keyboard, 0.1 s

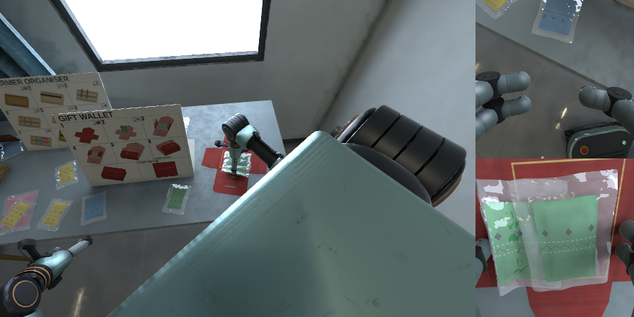R -5 750 419, 0 100 1, 15 -1 99, 118, tips 0 -68 145, 12 67 147, -12 67 146. L -468 614 68, -29 82 49, 86 0 51, 40, tips 0 29 130, 12 -28 131, -12 -28 131. Base. Camera 1548, 0 87 50, 100 0 0

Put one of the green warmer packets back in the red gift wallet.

R> s1 z7
